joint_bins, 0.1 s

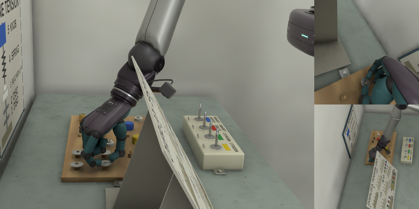R joints -8 70 7 91 -42 -18 12, 572 192 9, 0 0 -100, 77 64 0, 10, tips 17 29 107, 18 63 108, 7 43 70, -9 40 62, -21 39 56. Torso joints 841. Base. Camera 511 1062 423, -4 -95 -30, -100 3 5

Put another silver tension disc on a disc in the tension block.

129 122 129 133 127 130 129 0 128 128 128 128 128 128 128 128 127 128 128 127 128 128 128 128 128 128 128
